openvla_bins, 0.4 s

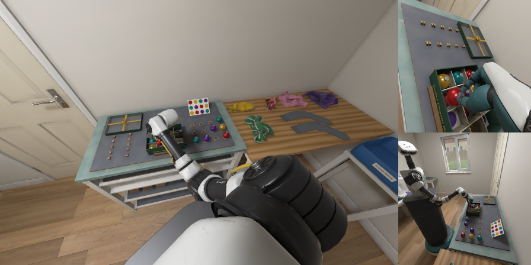R -227 34 765, 0 66 75, -84 -41 36, 0, tips 16 37 124, 16 58 125, 7 45 63, -10 43 56, -22 42 51. Base. Head -42 49. Camera 717, 0 -66 -75

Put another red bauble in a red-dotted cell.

128 140 142 128 128 128 0 128 128 128 128 128 128 128 128 128 128 128 128 128 128 128 128 128 128 128 128
